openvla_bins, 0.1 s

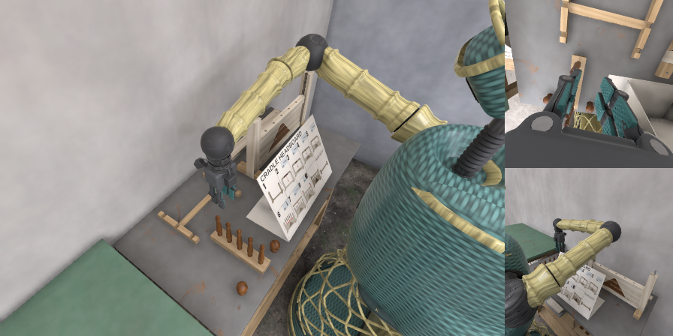R -93 92 864, -1 68 74, 65 -55 52, 36. Base. Camera 919, 2 -68 -74

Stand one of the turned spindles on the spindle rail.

124 136 128 128 125 125 82 128 128 128
